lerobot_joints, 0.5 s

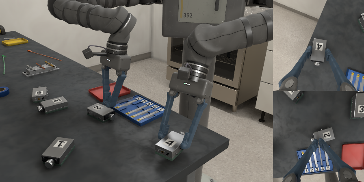R joints 81 49 -90 115 -145 109 64, 501 -235 54, 16 -12 -98, -52 -85 2, 2. L joints 91 20 -106 93 -135 68 44, 633 -1 50, 45 -17 -88, -36 -93 0, 49. Camera 1195 77 437, -87 -28 -41, -30 95 -1
{"right_j1.pos": 80.5, "right_j2.pos": 48.9, "right_j3.pos": -89.6, "right_j4.pos": 115.5, "right_j5.pos": -144.8, "right_j6.pos": 108.6, "right_j7.pos": 63.5, "right_grip.pos": 2, "left_j1.pos": 90.6, "left_j2.pos": 19.9, "left_j3.pos": -106.2, "left_j4.pos": 92.5, "left_j5.pos": -135.5, "left_j6.pos": 68.1, "left_j7.pos": 44.2, "left_grip.pos": 40}

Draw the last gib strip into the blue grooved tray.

{"right_j1.pos": 80.5, "right_j2.pos": 49.0, "right_j3.pos": -89.6, "right_j4.pos": 115.5, "right_j5.pos": -144.8, "right_j6.pos": 108.6, "right_j7.pos": 63.6, "right_grip.pos": 0, "left_j1.pos": 88.4, "left_j2.pos": 19.4, "left_j3.pos": -106.6, "left_j4.pos": 91.1, "left_j5.pos": -137.8, "left_j6.pos": 67.0, "left_j7.pos": 46.7, "left_grip.pos": 32}
